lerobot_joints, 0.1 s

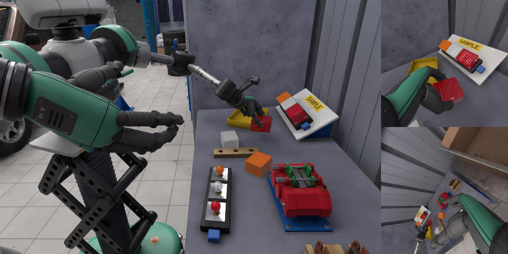R joints 23 62 21 106 105 -82 87, 460 -314 408, 14 98 -14, 78 -20 -60, 96, tips 15 -12 123, 21 106 124, 4 106 125, -13 107 122, -28 104 102. L joints 66 50 -76 99 25 -96 147, 573 307 86, 52 0 -86, -2 -100 -1, 53, tips 15 -14 125, 24 -81 126, 7 -82 125, -10 -40 61, -21 -39 55. Torso joints 304. Base. Camera 634 -587 513, -33 83 -45, 94 34 -8
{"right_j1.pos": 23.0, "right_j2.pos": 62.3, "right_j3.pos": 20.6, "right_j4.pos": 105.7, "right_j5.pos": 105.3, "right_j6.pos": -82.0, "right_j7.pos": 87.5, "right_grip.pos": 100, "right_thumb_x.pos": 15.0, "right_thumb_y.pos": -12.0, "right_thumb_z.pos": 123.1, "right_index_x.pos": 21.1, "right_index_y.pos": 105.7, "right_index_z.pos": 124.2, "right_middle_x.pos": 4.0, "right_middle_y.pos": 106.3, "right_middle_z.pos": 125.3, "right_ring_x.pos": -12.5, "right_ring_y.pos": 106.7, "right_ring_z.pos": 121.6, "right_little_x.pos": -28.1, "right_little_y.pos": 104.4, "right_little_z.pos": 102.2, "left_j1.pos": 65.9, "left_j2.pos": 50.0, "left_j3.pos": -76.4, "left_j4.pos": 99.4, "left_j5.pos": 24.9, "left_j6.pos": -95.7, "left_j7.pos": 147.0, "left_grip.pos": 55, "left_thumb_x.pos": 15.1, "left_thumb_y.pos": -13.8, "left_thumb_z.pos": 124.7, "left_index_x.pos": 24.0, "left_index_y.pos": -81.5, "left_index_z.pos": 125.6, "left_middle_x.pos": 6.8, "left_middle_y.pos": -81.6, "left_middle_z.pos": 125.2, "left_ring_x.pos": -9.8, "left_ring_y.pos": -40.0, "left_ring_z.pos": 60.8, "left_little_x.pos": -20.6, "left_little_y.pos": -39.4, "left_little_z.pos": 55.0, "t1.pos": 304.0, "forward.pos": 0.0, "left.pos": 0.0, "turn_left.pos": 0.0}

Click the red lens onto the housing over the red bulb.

{"right_j1.pos": 23.0, "right_j2.pos": 62.3, "right_j3.pos": 20.7, "right_j4.pos": 105.7, "right_j5.pos": 105.3, "right_j6.pos": -82.0, "right_j7.pos": 87.5, "right_grip.pos": 100, "right_thumb_x.pos": 14.9, "right_thumb_y.pos": -12.0, "right_thumb_z.pos": 123.1, "right_index_x.pos": 21.1, "right_index_y.pos": 105.6, "right_index_z.pos": 124.3, "right_middle_x.pos": 3.9, "right_middle_y.pos": 106.3, "right_middle_z.pos": 125.3, "right_ring_x.pos": -12.6, "right_ring_y.pos": 106.7, "right_ring_z.pos": 121.6, "right_little_x.pos": -28.2, "right_little_y.pos": 104.3, "right_little_z.pos": 102.2, "left_j1.pos": 68.2, "left_j2.pos": 50.2, "left_j3.pos": -74.3, "left_j4.pos": 104.3, "left_j5.pos": 26.5, "left_j6.pos": -98.7, "left_j7.pos": 143.0, "left_grip.pos": 40, "left_thumb_x.pos": 18.9, "left_thumb_y.pos": -56.5, "left_thumb_z.pos": 111.1, "left_index_x.pos": 22.2, "left_index_y.pos": -57.6, "left_index_z.pos": 120.5, "left_middle_x.pos": 5.5, "left_middle_y.pos": -58.5, "left_middle_z.pos": 118.1, "left_ring_x.pos": -9.8, "left_ring_y.pos": -40.5, "left_ring_z.pos": 58.1, "left_little_x.pos": -20.7, "left_little_y.pos": -39.5, "left_little_z.pos": 53.2, "t1.pos": 304.1, "forward.pos": 0.1, "left.pos": -0.1, "turn_left.pos": 0.0}
